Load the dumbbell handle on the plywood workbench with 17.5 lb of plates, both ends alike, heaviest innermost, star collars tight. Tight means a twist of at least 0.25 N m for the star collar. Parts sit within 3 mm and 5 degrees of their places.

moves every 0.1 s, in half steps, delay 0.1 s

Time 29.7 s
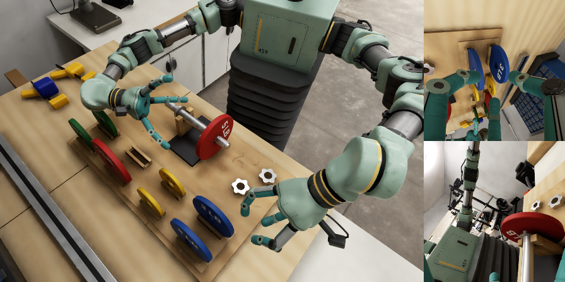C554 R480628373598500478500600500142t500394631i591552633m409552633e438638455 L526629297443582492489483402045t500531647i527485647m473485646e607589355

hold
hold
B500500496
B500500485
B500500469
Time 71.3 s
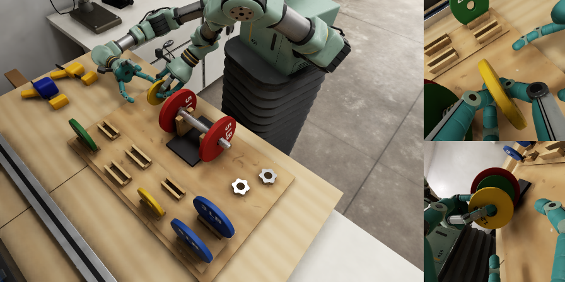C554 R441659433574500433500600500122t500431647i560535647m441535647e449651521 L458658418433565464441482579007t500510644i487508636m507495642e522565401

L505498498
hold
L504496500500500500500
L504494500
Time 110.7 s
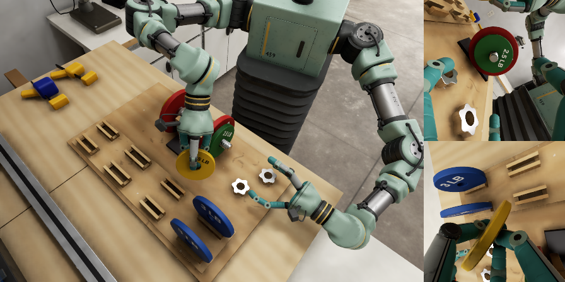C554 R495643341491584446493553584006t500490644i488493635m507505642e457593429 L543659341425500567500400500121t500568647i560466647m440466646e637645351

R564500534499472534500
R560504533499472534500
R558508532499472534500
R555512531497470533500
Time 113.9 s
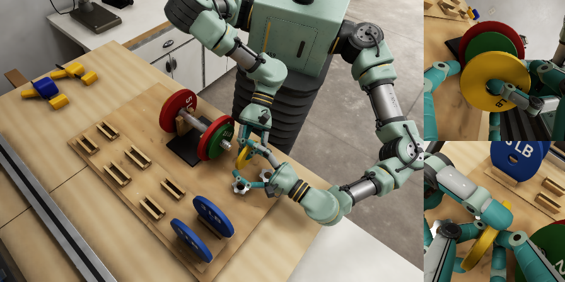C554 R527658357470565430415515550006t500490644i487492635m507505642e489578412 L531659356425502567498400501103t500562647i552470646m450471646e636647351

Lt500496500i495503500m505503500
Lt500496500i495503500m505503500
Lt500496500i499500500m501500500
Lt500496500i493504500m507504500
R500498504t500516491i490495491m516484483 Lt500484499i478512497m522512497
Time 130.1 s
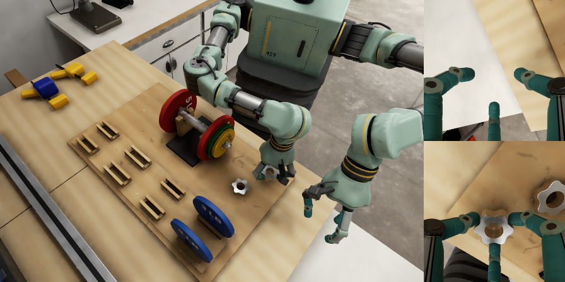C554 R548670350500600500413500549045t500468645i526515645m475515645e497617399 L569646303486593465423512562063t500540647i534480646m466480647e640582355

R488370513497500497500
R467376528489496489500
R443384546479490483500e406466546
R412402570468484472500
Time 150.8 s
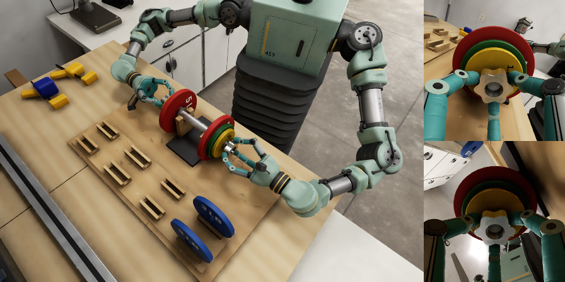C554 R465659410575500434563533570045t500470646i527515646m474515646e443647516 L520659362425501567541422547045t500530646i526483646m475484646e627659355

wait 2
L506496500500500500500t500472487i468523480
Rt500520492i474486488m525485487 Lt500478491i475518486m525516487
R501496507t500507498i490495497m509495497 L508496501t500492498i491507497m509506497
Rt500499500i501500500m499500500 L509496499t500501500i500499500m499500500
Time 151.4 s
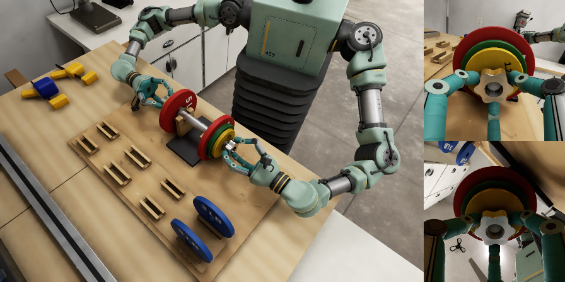C554 R465659410575500433565521573045t500470646i527516646m474515646e442645516 L520659362425500567547430553045t500530646i527483646m474484646e626660356

R501496507t500498500i502501500m498501500 Lt500502500i501499500m498499500
R501496507493500506500t500497500i502502500m497502500 L509496499507500494500t500503500i502499500m498499500
R502496505463500533500t500497500i503502500m497502500 L506498500534500468500t500504500i503499500m497499500
R504496501430500562500 L504498501568500437500t500504500i504500500m496499500
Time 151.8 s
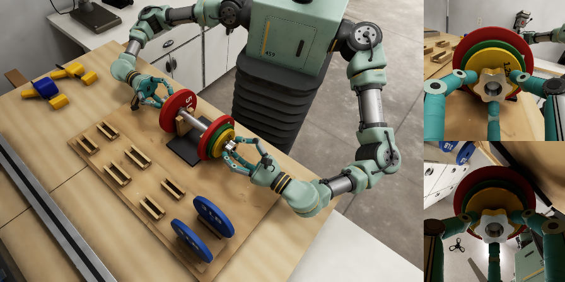C554 R465659411575500433565524572052t500466647i530517646m471517646e442644516 L520659362425500567546428552052t500533646i529481647m472482646e627660356

R504498500405500587500i501501500m498501500 L504498501594500415500t500503500
R504498501396500594500t500499500m498501500 L502496501602500407500t500502500e500468485
R504498501395500596500t500499500i500501500 L504498501602500407500
R504496501396500594500t500499500 L502496501602500407500
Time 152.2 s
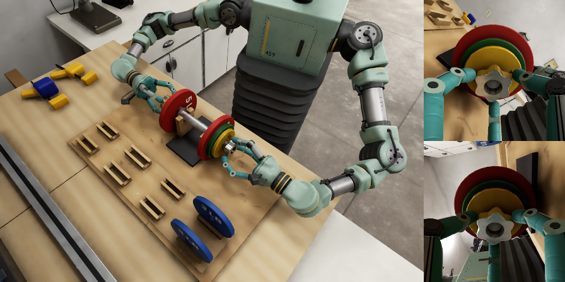C554 R465659411575500433537584541056t500464647i532518646m468518647e445651517 L520659362426500567502400503058t500537647i533481647m468481646e628656355

R504496501396500594500t500499500i501500500 L504498501602500407500e498462484
R504496501396500594500i501500500 L504496501602500407500
R504498501396500594500 L504498501602500407500
R504498500401500590500t500504500i496498500m504498500 L501498503596500411500t500496500i496502500m503502500
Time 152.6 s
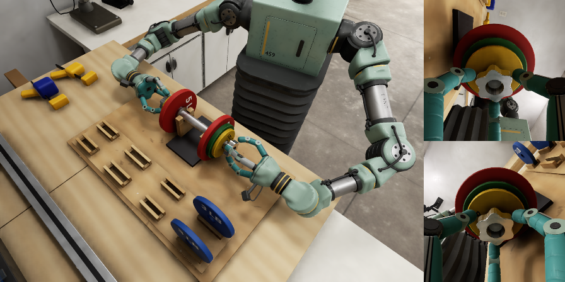C554 R465659411575500434482596480058t500463647i532518646m468518647e450662515 L520659362426500567452431447059t500537647i533481647m468481646e628650352

R506498500432500563500t500505500 L500498504568500437500t500495500i496503500m504502500
R507496499465500533500t500505500m504498500 L500496504t500495500i496503500m504502500
Rt500505500i496498500m504498500 Lt500501500i496503500m504502500
R504496500504500495500t500505500i501500500m504498500 L502498505494500504500t500501500i495503500m504502500
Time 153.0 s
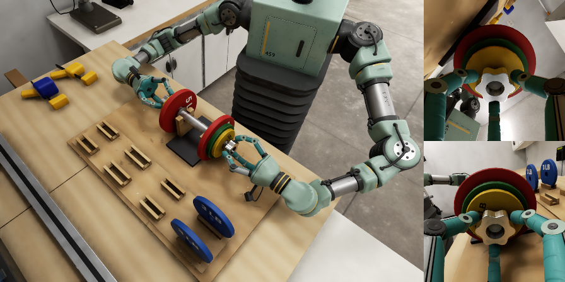C554 R465659411575500433452570447050t500468647i529517647m471517647e453668513 L520659362426500567435475428051t500534647i529483647m472483646e628645350

R504496501535500467500t500505498i493496498m507496498e488480502 L503498503464500531500m504502500
R504496500570500438500t500515494i480488491m520488491 L503496503432500563500t500487497i488507496m511507496
R504496500594500415500t500525488i468482482m531481482 L502496501407500586500t500476491i477514488m523514488e494532510
R504496501604500408500t500527488i465481480m533480480 L502496501400500593500t500468486i467521479m531519480
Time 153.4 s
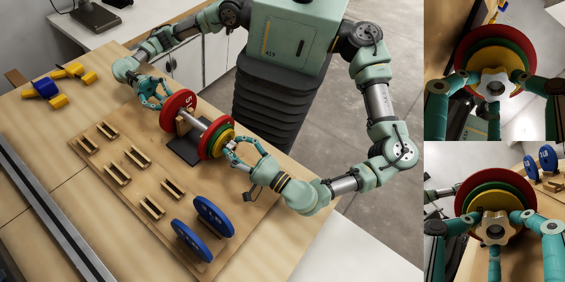C554 R465659411575500434471590467046t500470646i528516646m473516646e451665514 L520659363426501567444445438047t500534647i527484647m475485646e628647351

R503498503605500404500t500526488 L504496501397500595500t500470487
R503498503605500404500i466482481 L506496502397500595500t500472487i469522480m530519481
R503498503604500406500 L506496500397500595500
R503498503604500406500 L506494500397500595500i470523480e490530513
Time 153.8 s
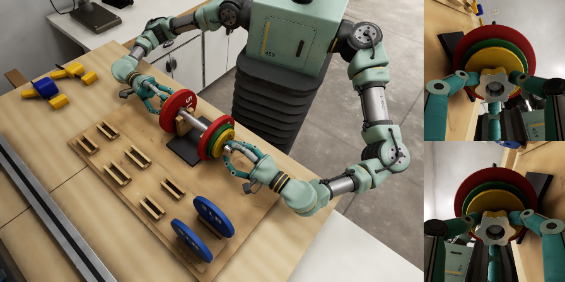C554 R465659410575499434526592529045t500471646i528515646m474516646e447657516 L519660362425501567490401490045t500532646i525483646m476485646e628654353

R504498506604500406500 L506494500397502595500
R504498506600500411500 L508494501404502589500
R504496506570500438500 L508494501432502563500
R504496506536500469500i466484482 Lt500473488i470524479
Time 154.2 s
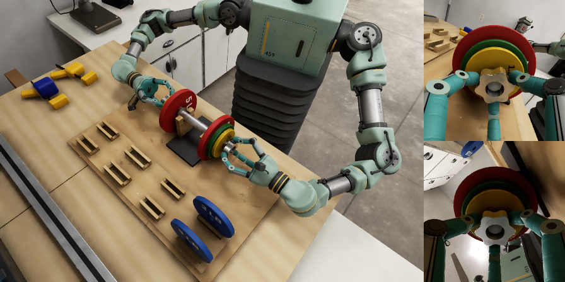C554 R465659410575500433563533570045t500471646i528515646m473516646e444648516 L519660362426501567541422547045t500532646i526483646m476485646e626659356

hold
L510494502499500502500
hold
hold
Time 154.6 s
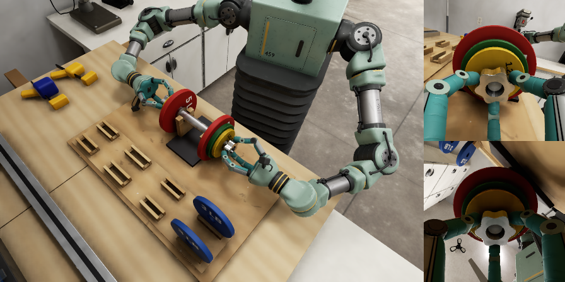C554 R465659410574500433565522573045t500471646i528515646m473516646e443645516 L519660362425501566547430554045t500532646i526483646m476485646e626661356

R501496507t500520492i473487488m525484487 L511494500t500479492i475518487m523515488
R501496509t500507498i490495497m509494497 L511496500t500493498i491507497m508506497
Rt500499500i501500500m499500500 Lt500501500i501500500m499500500
R501496507493498506500t500498500i502501500m498501500 L511496500507502494500t500502500i502499500m498499500
R502496505464498531500t500498500i502502500m498502500 L509496499537500467500t500503500i502499500m498499500
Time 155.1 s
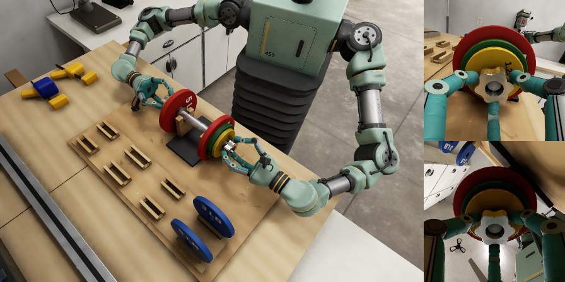C554 R465659410574500433565522573049t500468646i529516646m472516646e443645516 L520660362425501566547430554049t500533646i528481647m474483646e626661357

R503496503430500562500t500498500i502502500m497502500 L506496500574500435500t500504500i502500500m497499500e499474487
R503498503406500585500 L504498501599500410500t500502500
R504498501398500593500 L502498501608500403500i500500499
R504498501398500593500t500498500m499501500e519552490 L502498501608500403500t500499500
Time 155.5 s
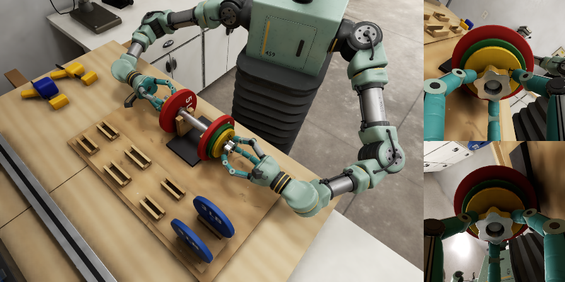C554 R465659411575500434543576548054t500466646i531518646m469518646e445652516 L520659362426500567507401509055t500536646i530481647m471482646e627656354

R504496500398500593500t500498500m499501500 L502498501609500401500i501499500m498499500
R504496501398500593500t500498500i501501500 L503496503606500402500t500501500i502500500m498499500
R504496501396500592500t500498500 L503498503607500401500m497499500e498458484
R504498501396500592500m499500500 L503498503606500402500
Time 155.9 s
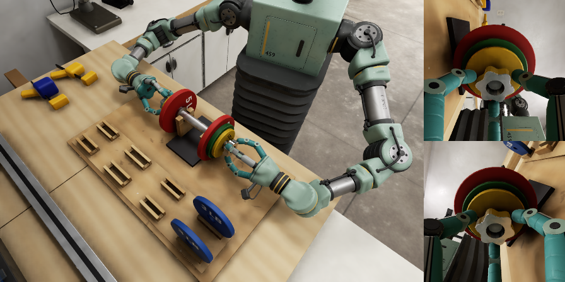C554 R465659411575500434497600498057t500464647i532518646m468519646e448659515 L520659362426500567459421454056t500536646i531481647m470481646e628652352

R504498501402500588500t500504500i496498500m503498500 L504496501602500407500t500497500i497503500m503503500
R504496500432500563500m504498500 L501496503571500436500t500496500i496503500
R507496499t500505500m504498500 L500496504537500467500
R507496499490500509500t500505500i496498500m504498500 Lt500501500i496503500m504502500
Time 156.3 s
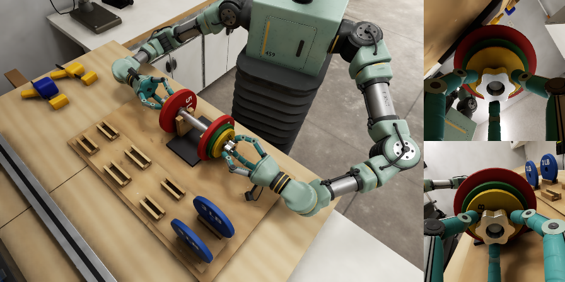C554 R465659410575500434454573449051t500467647i529517646m471517646e453668513 L520659362426500567434485427051t500535646i528483646m471484646e628645350

R506496500504500495500t500505500i496498500m499500500 L502498505494500504500i496503500m504502500
R504496501534500468500t500509497i488493496m512493496 L503498503463500533500t500495499i495503498m506503498
R504496501568500437500t500519492i475486488m525485488 L504498501426500565500t500483495i482511492m519511492e497524507
R504498501594500415500t500526487i466481479m535479479 L502498501401500590500t500473490i471517483m530517483
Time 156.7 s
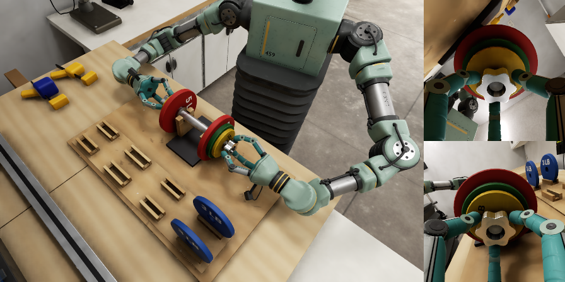C554 R466659410575500434462581456047t500470646i528516647m472517646e452667513 L520659363426500567436471429048t500535646i526484646m473485646e628646350

R504498501602500407500m533480480e472448510 L502498501394500598500t500471488i468520480m532518481
R504498501604500408500i466482480m533481481 L504496501393500599500
R503498503604500408500i466483481 L506496500393500599500
R503498503604500408500m532481481 L506496500391500599500e492532514
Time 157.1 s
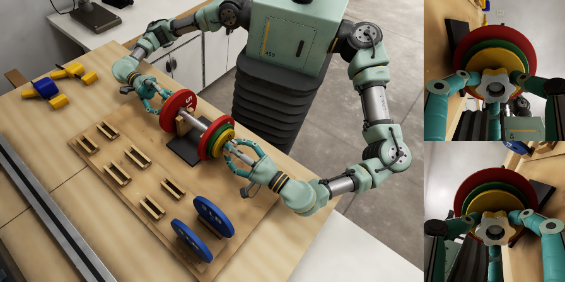C554 R466659410575500434513598515045t500471646i528514646m473516646e448659515 L519660363426500567473408470045t500533646i525484646m475485646e627652353

R503498503604500406500 L506496500391500599500
R502498505604500406500 L508496501391500599500
R504496506598500412500 L508496501398502593500
R504496506568500439500i465484481 L508496501428502566500
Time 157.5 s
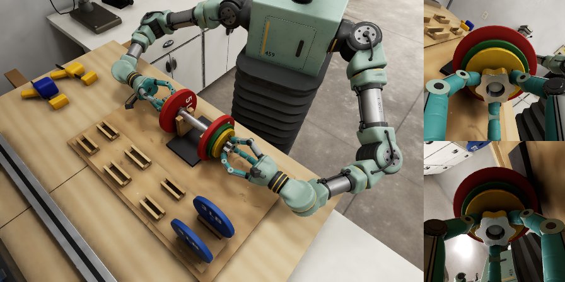C554 R466659410575500433558550565045t500471646i528514646m473516646e444650516 L519660363425500566530411534045t500532646i525484646m475485646e627658355

R504496506534500468500
L510496502
hold
L510496502500500500500
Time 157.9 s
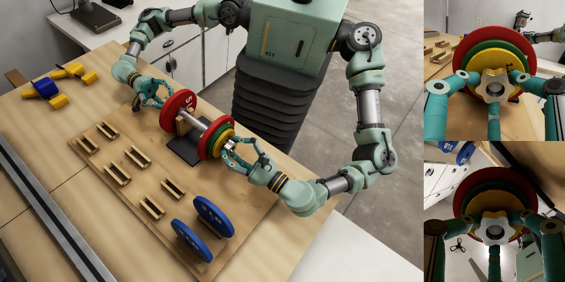C554 R466659410574500433565521573045t500471646i528514646m473516646e443646516 L519660363425500567547430553045t500532646i525484646m475485646e626661357

hold
Ri465485481 Li469522480
Rt500519492i473488487m525485488 Lt500480492i476517487m525515487
R501496507t500507498i490496497m509495497 Lt500493498i491506497m509505497
R501496509t500499500i501500500m500501500 L511496500t500501500i500499500m499500500
Rt500498500i502501500m499501500 Lt500502500i501499500m498499500
R501494507493500506500t500497500i502502500m498502500 L509498499507500494500t500503500i502499500m497499500
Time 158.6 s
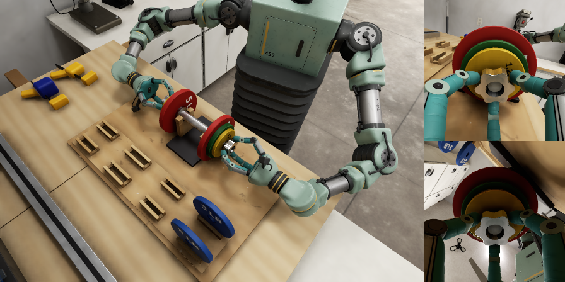C554 R466659410575500433565521573047t500469646i529515646m472516646e443646516 L519660363425500566548430554047t500533646i527483646m474483646e626661357

R502496505465500533500i502502500m497502500 L506498500537500467500t500504500e499482491
R503496503431500565500t500499500m498501500 L504498501571500436500t500502500i501500499m498499500
R504498501405500587500 L504496501595500413500
R503498499396500594500 L501496503602500407500t500499500
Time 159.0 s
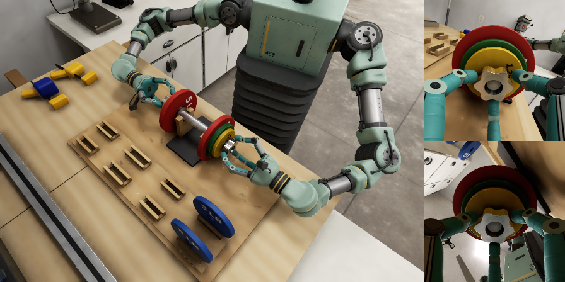C554 R465659411575500433556553563054t500466646i531517646m469518646e444649516 L520660362425500567529410533054t500537646i530481646m471482646e627658355

R503498499396500594500t500499500m499500500 L504498501603500405500
R504496501396500594500t500498500i501501500 L504498501604500406500i502500500m498499500
R504496501396500594500t500497500m499501500 L504498501604500406500t500501500i502500501e498462484
R506496502395500596500m499501500 L503498503604500406500i502500501m497500500
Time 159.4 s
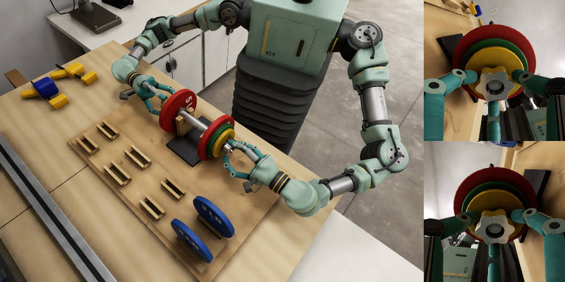C554 R465659410575500433517597519055t500465646i532517646m469518646e448657515 L520660362426500567480404479054t500536646i530481646m470482646e627654353

R504496501395500596500i500501500 L501496503603500405500m498500500
R504496501401500590500t500504500i497499500m503498500 L502496501597500409500t500497500i497502500m503503500
R504498500432500563500i496498500 L501496503568500437500i496503500
R507498499466500532500t500504500 L500498504535500467500t500496500i496503500
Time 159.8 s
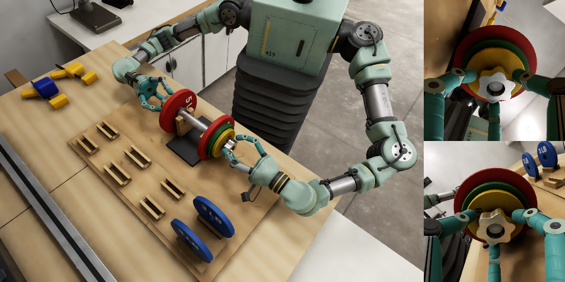C554 R466659410575500433458578453055t500465646i531518646m469518646e453668512 L519659363426500567437467430055t500535646i530482647m469482646e627646350

Rt500504500i496498500m503498500 L500498504510500491500t500496500i496503500m504502500
R506496500504500495500t500504500i496498500m504498500 L502498505496500505500t500501500i496503500m500499500
R504496500534500468500t500504500i500501500m499500500e487482501 L503498503465500533500t500491498i488507496m513507496
R504496501568500437500t500505499i493496498m507496498 L503498503429500564500t500480493i476514488m525515488
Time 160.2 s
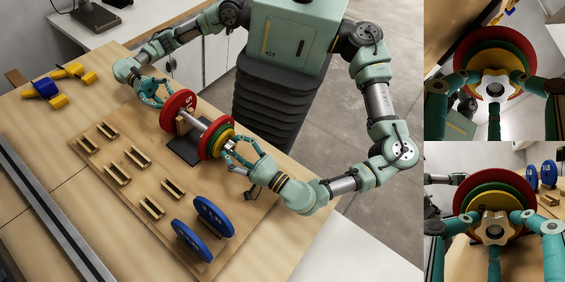C554 R466659410575500433453570447049t500468647i529516646m471517646e453669512 L519660363426500567435478427049t500534646i527484647m471483647e627646350

R504496501595500413500t500515494i479489491m520488491 L503496503405500587500t500471488i468519480m534520480e496532511
R504498501604500406500t500525489i467482483m532481483 L504496501397500595500
R504496501604500406500t500527487i465482480m533480480 L504496501396500594500m532519481
R503498503604500406500t500526488i466482480m532480481 L506496502395500596500
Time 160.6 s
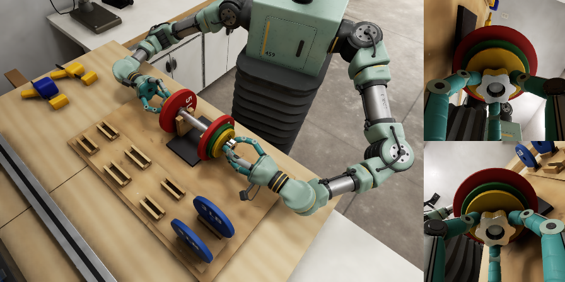C554 R466659410575500433491599490046t500470646i528515646m473516646e450662514 L519660363425500567457423452045t500532646i525485646m474485646e627651352

R503496503604500406500 L506496502395500596500m531519481
R503496503605500404500 L506496502395502596500
R502496505605500404500 L507496503396502594500e489526511
R502496505599500410500 L507496503401502590500e489522511
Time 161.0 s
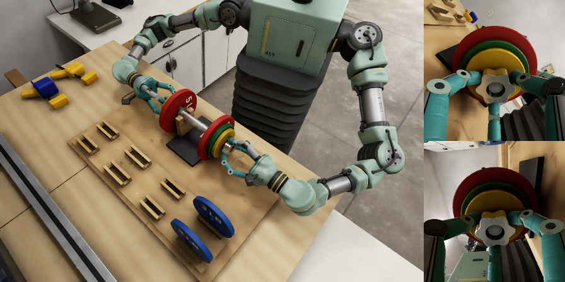C554 R466659409575500434544575549045t500471646i527515646m473516646e445653516 L518660363425500567511401512045t500532646i525485646m474485646e626657355

R502496505570500438500 L507498503432502563500
L509498504465500533500
hold
hold
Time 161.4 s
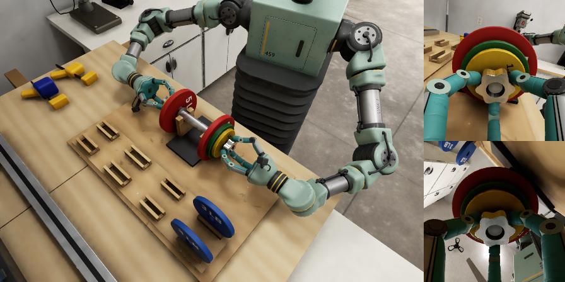C554 R466659409575500433565522573045t500471646i527515646m473516646e443646516 L518659363425500567547429553045t500532646i525485646m474484646e625661356

Li469520480m530521481
Rt500520492i473487487m525485488 Lt500480492i476516487m523517487
R501496507t500507498i490495497m509495497 L510498502t500493498i491506497m509506497
R501496509t500499500i501500500m499500500 L511498500t500501500i500499500m500499500
Rt500498500i502501500m498501500 Lt500502500i501499500m498499500
R501496507493500506500t500498500i502502500m498502500 L509498499507502494500t500503500i502499500m497499500
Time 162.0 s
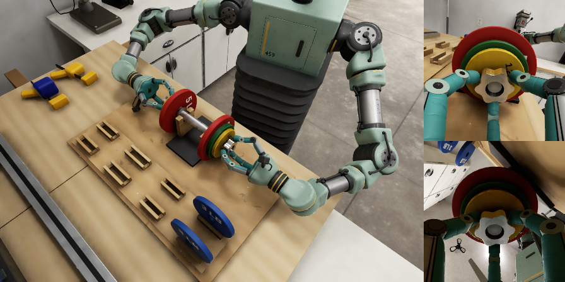C554 R466659410575500433565521573050t500467647i529515646m471516646e443646516 L519659363425500566548430554050t500533646i528483647m473482646e626661357

R502496505462500535500t500497500i503502500m497502500 L506498500537502467500t500504500m497499500
R504496501428500566500t500498499m498501500 L504496501568500437500t500502500i501500499
R504496501401500590500 L502498501593500414500
R504496500393500595500t500499500 L502496501599500408500t500499500e502466484
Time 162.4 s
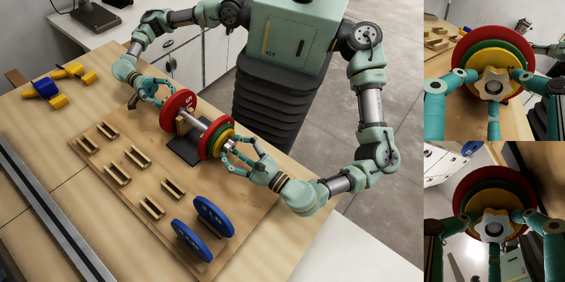C554 R466659410574500433556554563055t500465646i532517646m469518646e444648516 L519660363426500567529410533054t500536646i530482646m471482646e626660356

R504498501392498597500t500498500i500501500m499501500e520556487 L502498501602500407500
R502498501392500597500i500501500 L504496501602498407500t500500501i501499500m498500500
R502496501391500599500t500499500 L503498503603498405500t500501500i502499500
R504496501391500599500i501501500 L503498503603500405500m498500500
